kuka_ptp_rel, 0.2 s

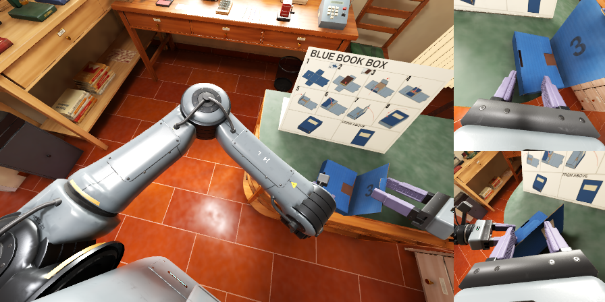R joints 106 81 -108 109 -35 33 -99, 511 -287 988, 33 77 -54, 85 -50 -19, 60. L joints 90 -5 -102 102 -64 -53 -2, 460 -184 885, 70 -37 -61, -29 -93 23, 52. Torso joints 310. Base. Camera 212 31 1421, 36 22 -91, 52 -85 0

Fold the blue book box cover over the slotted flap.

R: PTP_REL {A1 -0.16, A2 -0.43, A3 0.08, A4 0.31, A5 0.19, A6 -0.32, A7 -0.75}
L: GRIP(51.9)
